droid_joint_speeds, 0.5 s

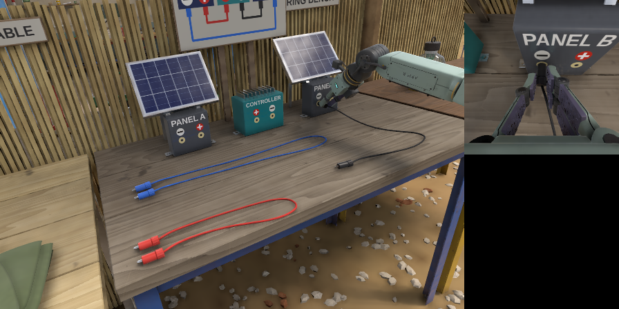R joints 64 87 -77 73 -104 55 8, 948 -295 66, 72 0 -69, 1 -100 1, 17. Torso joints 566. Base. Camera 142 442 412, 82 -35 -45, -44 -90 -10

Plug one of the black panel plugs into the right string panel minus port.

[-0.01, 0.01, 0.01, -0.02, 0.03, 0.02, -0.04, 0.77, 0.000, 0.000, 0.000, 0.000]
